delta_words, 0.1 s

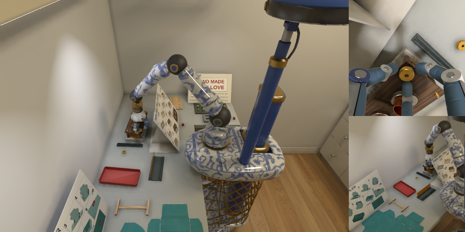R -206 890 984, 0 100 -1, -99 0 -15, 32, tips 0 -25 146, 21 12 147, -20 12 147. Base. Camera 993, 1 62 78, 100 -1 0

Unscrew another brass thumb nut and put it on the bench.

R right 0 cw 27 open 1t500500500i500500500m499500500 B500500500
